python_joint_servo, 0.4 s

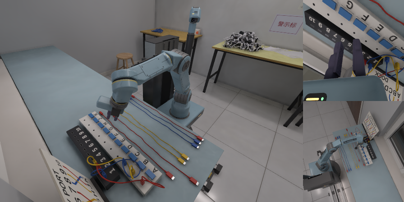R joints 72 29 -19 66 -36 92 -65, 72 -580 140, -30 -17 -94, 70 63 -34, 19. Torso joints 176. Base. Camera 478 -782 555, -55 58 -60, 72 70 2
arm.servo_j([1.253, 0.511, -0.334, 1.150, -0.633, 1.604, -1.140])
arm.gripper.move(0.019)
torso.move(0.176)
base.move(0.000, 0.000, 0.000)

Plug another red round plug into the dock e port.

arm.servo_j([1.233, 0.472, -0.359, 1.245, -0.807, 1.667, -1.380])
